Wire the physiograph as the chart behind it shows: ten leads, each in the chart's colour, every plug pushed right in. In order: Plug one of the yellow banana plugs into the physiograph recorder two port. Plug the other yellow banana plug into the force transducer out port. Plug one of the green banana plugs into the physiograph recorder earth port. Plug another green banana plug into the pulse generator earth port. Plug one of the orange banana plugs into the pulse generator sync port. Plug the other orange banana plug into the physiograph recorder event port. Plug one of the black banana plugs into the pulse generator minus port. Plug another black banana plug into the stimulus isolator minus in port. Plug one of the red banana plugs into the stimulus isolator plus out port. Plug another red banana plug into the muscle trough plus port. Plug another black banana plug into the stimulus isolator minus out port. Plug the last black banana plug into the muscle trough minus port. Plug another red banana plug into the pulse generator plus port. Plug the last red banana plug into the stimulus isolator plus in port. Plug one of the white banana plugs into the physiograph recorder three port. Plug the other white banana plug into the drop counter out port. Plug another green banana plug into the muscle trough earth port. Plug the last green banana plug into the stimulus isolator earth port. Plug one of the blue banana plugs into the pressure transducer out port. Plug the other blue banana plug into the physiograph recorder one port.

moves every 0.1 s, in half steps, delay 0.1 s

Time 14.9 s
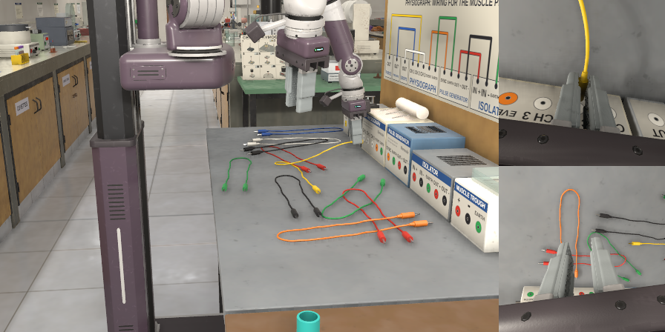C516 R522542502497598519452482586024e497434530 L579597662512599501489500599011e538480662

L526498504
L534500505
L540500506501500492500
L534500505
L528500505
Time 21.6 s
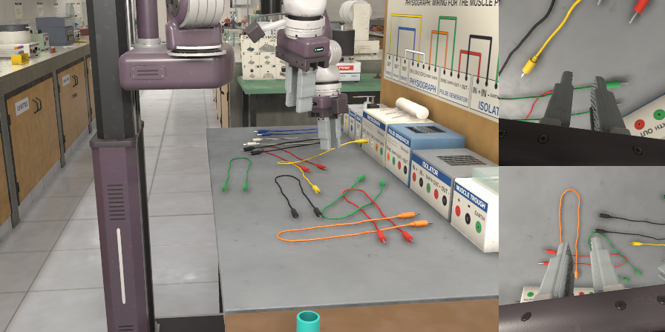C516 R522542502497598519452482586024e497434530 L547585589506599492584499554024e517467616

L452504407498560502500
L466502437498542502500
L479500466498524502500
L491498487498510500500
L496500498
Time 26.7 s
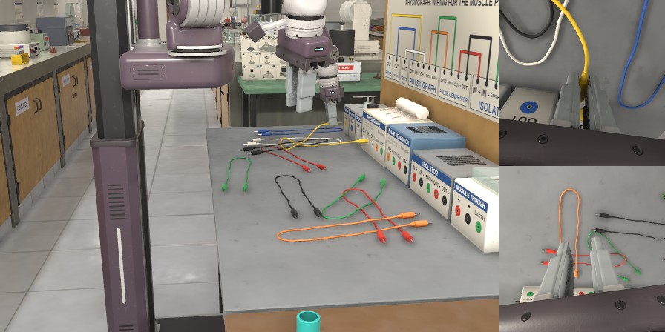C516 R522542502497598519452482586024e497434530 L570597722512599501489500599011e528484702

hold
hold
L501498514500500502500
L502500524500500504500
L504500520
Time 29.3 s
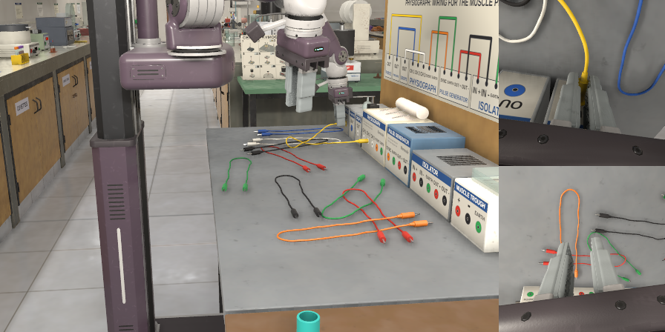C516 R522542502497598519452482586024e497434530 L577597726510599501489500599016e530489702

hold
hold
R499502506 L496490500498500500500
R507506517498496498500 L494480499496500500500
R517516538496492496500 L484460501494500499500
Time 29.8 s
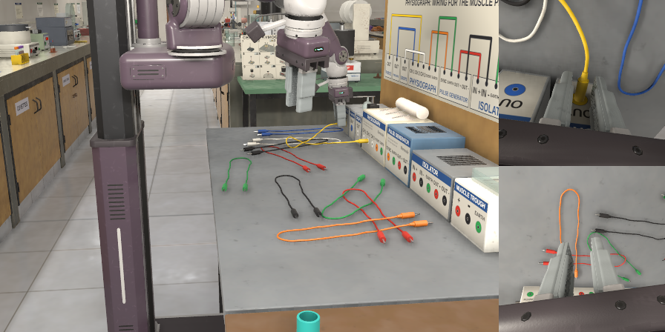C516 R522543503497598519451482586024e498434531 L577596726510599501489501599024e530488702

R529526561494488495500 L466438503494500501500
R539536584496486496500 L441426507494502501500
R545542598496484496500 L413430510492506501500
R549546607496484496500 L392436514492510501500
R552548611497486494500 L384440516494516501500
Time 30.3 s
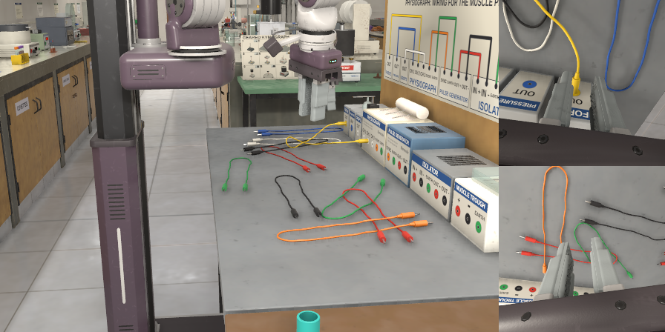C516 R533552523498599514441488579024e508436540 L562580728510599495492506600024e519467706

R552546609499486494500 L384442514494520503500
R552546609499484494500 L386440514493522505500
R552548609498484496500 L386434514493522505500
R553548607500484498500 L388432512493522505500
R552548609500484498500 L391428510491522505500
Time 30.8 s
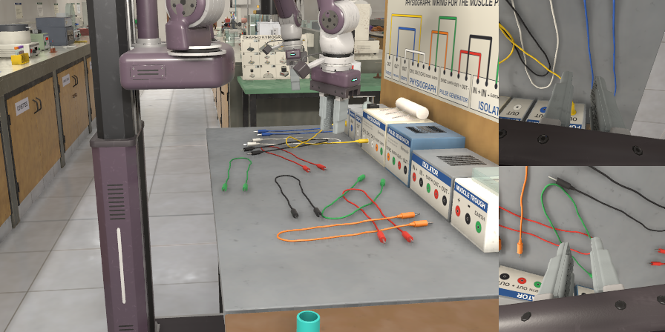C516 R547565552499599511430492571024e524445555 L533564732508599489510511599024e500449709

R554548609500484498500 L393426510491522505500
R554548609500484496500 L397428511493522505500
R554548609499484494500 L403432509493522505500
R553546605499486492500 L421444507496520504500
R550542597501486490500 L447460505498514504500
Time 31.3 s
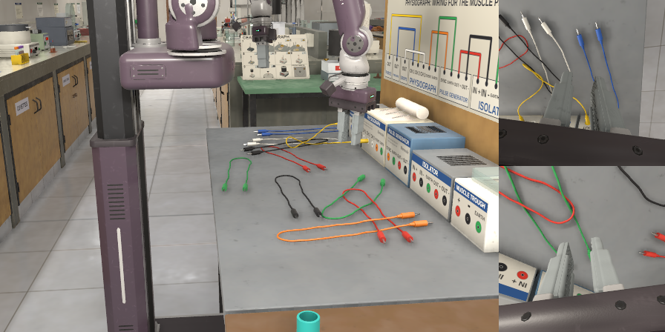C516 R562579581499600508420495560024e536458576 L507546735503598482529516594024e484436705

R541534578501486490500 L470478501498508504500
R529522555503490490500 L486490499
R515510530503496492500
R505502510
hold
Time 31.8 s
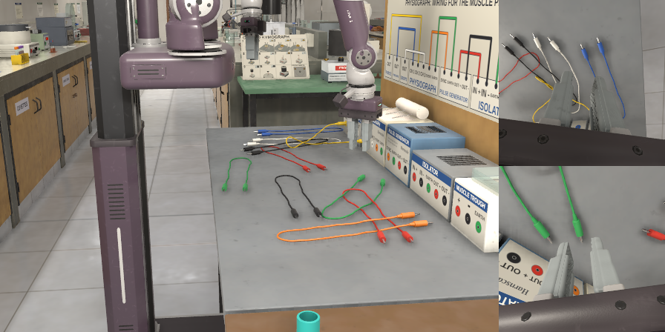C516 R570585596505600508415500553024e538465585 L502542736501598481534518593024e482435704

hold
hold
hold
hold
R498498496 L496498496
L497498494
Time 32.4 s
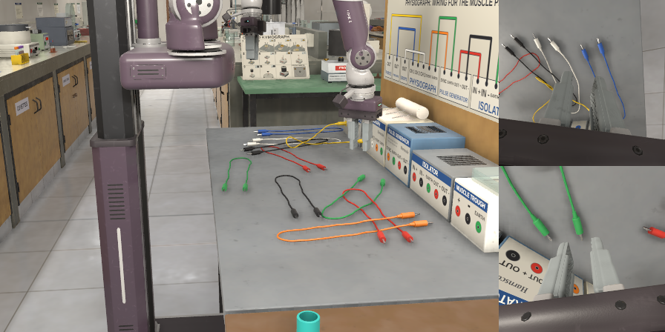C516 R570585596506599509415500553024e538465585 L502542736500598481533518593024e482435704

hold
R498498498
hold
R498502498500498500500
R500520498500496500500
R504540498502494500500
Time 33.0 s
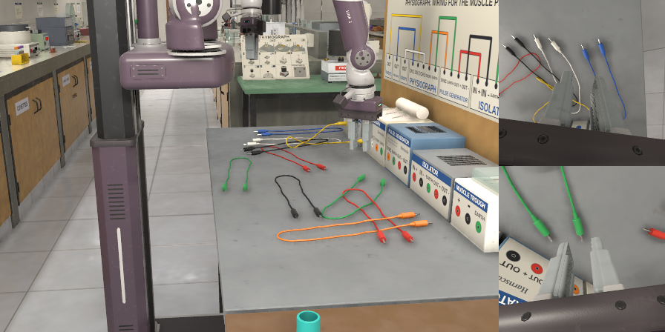C516 R570588596505599509414500551024e539466585 L502542735501598481533518593024e482435704

R504560496502494500500
R504570496500494498500
R502566496500496498500
R502554498
R500538498
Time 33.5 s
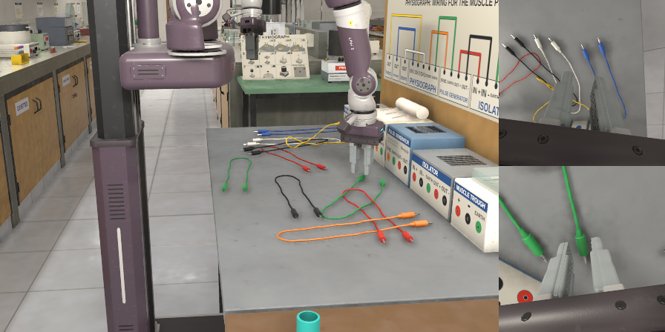C516 R571605596505599509412500548024e543482585 L502542735501598481533518593024e482435704

R498522498
R498510498
hold
R498506500500498500476 L500498498
hold
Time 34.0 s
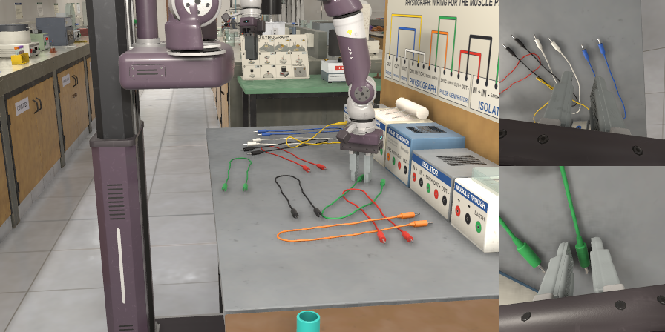C516 R571606595506599509412501548011e543484585 L502542735501598481533518593024e482435704

R498506500
hold
hold
hold
R498494504500500504500
R497478510499504506500
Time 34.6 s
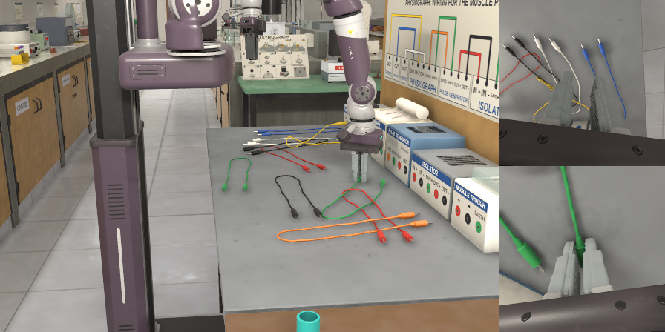C516 R571606595505600509412500548011e543484585 L502542735501598481533518593024e482435704

R498446522500516504500
R493424537500530502500
R486428567498554500500
R484444593498576498500
R488462609500588496500
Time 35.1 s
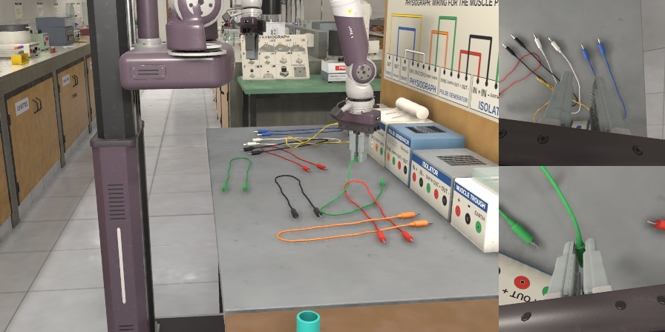C516 R570592607506600506431500572011e538470596 L502542735501598481533518593024e482435704

R496478616502592496500
R514502594502576498500
R535524557502554500500
R538534525502530500500
R530526507
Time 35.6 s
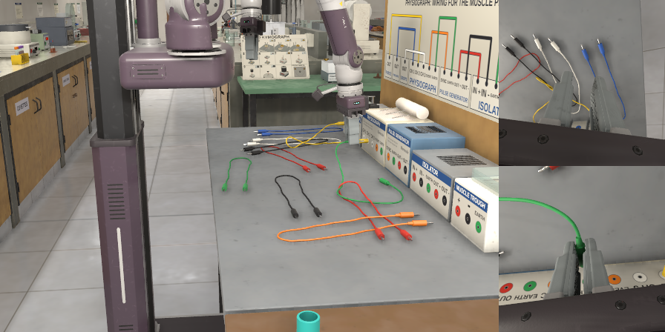C516 R574591630509600501488501599011e535478609 L502542735501598481533518593024e482434704

R516512499
hold
hold
hold
hold
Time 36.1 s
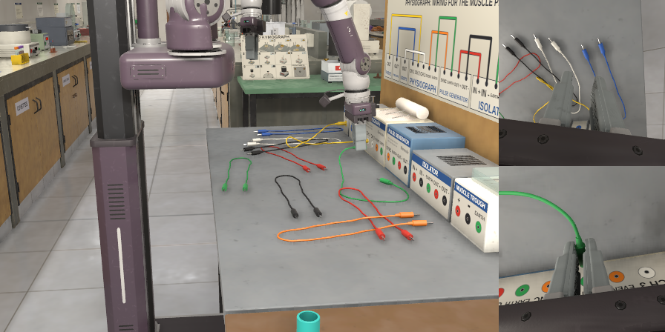C516 R577594631510599501490500599011e536480609 L502542735501598481533518593024e482434704

hold
R518510498
R534520497500498498500
R530516497
R518504500
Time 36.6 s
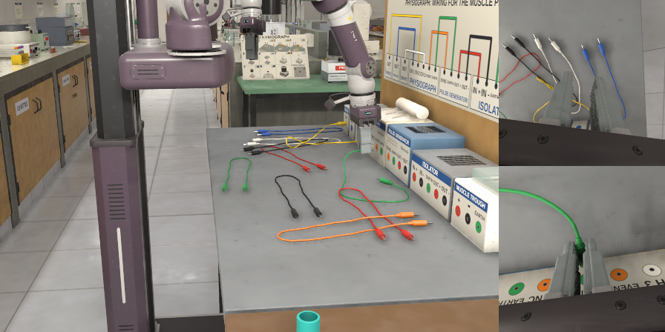C516 R582597630511599501489500599011e538485608 L502542735501598481533518593024e482434704

R510498499
R510496499
R512498499
R516498501
R520498502
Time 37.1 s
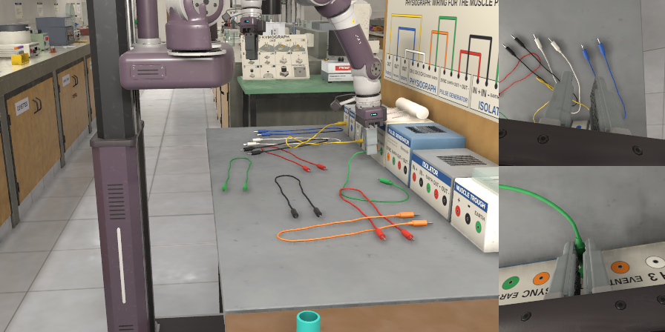C516 R585597630510599501489500599011e539488608 L502542735501598481533518593024e482434704

R522498502502500496500
R520498502
R522498502
R522498502
R518498502
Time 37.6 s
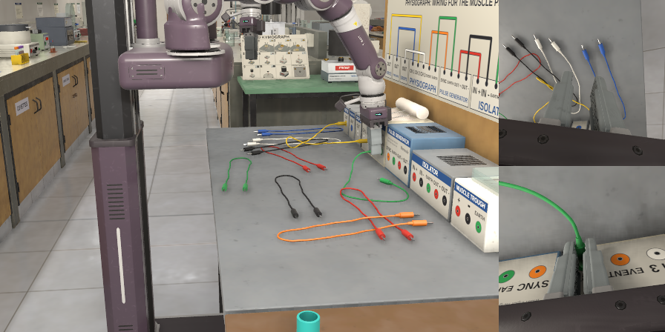C516 R588597631510599501489500599011e540490607 L501542735501598481533518593024e482435704

hold
R516498501
R508498501
R502498500
R500498500
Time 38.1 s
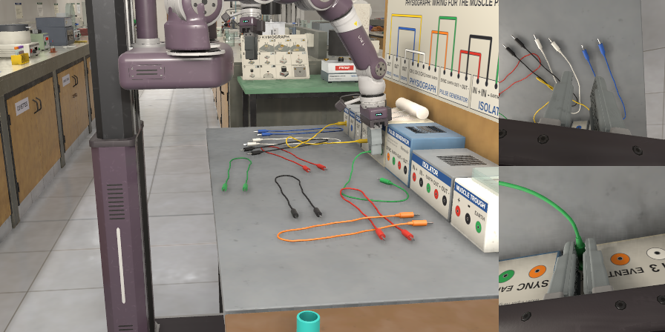C516 R588597631511599501489500599011e539489607 L502542735501598481533518593024e482435704

R500496500500500498500
hold
hold
R500496500500500498513
hold
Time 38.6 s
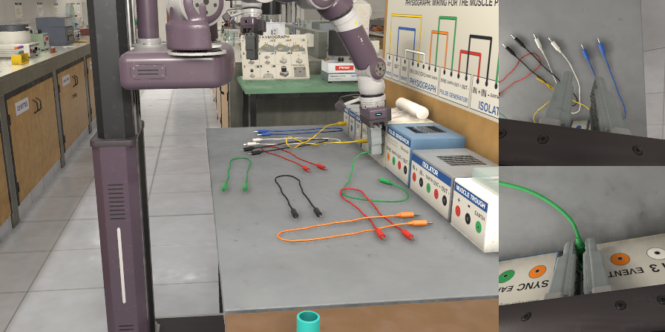C516 R588597631512599501489500599024e539489607 L502542735501598481533518593024e482434704

hold
hold
hold
R496488498500500498500
R492474495498500496500
R489452485497500494500
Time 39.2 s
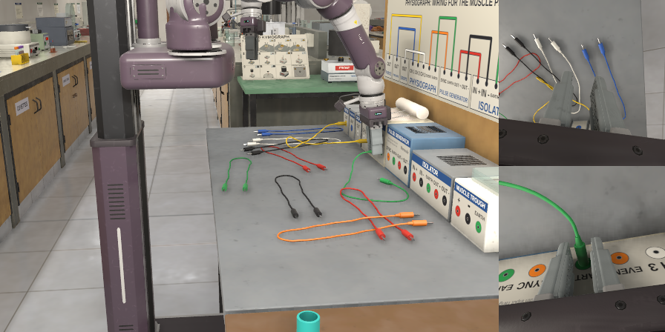C516 R588596631513599501490500599024e539486608 L502542735500598481533518593024e482434704

R487440469497498492500
R490448437497486492500
R492466407497472494500
R495482395496452498500
R495492399498434500500
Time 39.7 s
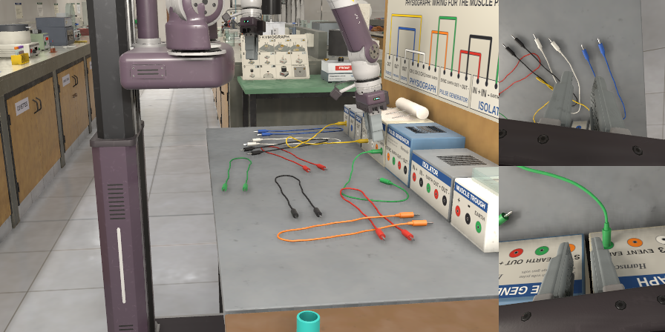C516 R585584616520598501475504597024e538470598 L502542735501598481533518593024e482434704

R496498409500430502500
R493500417502432502500
R493502423502436502500
R491504421504430498500
R489504419509424493500
